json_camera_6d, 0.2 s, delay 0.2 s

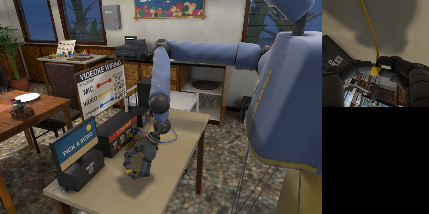R -140 299 967, -55 83 11, 64 51 -58, 11, tips 0 -17 157, 15 15 159, -15 17 160. Base. Camera 747, -3 -91 -42
{"arm": {"position": [-0.140, 0.299, 0.967], "rotation": [0.533, 0.251, 0.808, 0.640, 0.505, -0.579], "gripper": 0.011, "thumb": [0.000, -0.017, 0.157], "index": [0.015, 0.015, 0.159], "middle": [-0.015, 0.017, 0.160]}, "base": [0.000, 0.000, 0.000]}

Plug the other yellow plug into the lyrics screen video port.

{"arm": {"position": [-0.207, 0.302, 0.986], "rotation": [0.864, 0.294, 0.410, 0.253, 0.451, -0.856], "gripper": 0.000, "thumb": [0.000, -0.012, 0.155], "index": [0.015, 0.012, 0.157], "middle": [-0.015, 0.011, 0.158]}, "base": [0.000, 0.000, 0.000]}
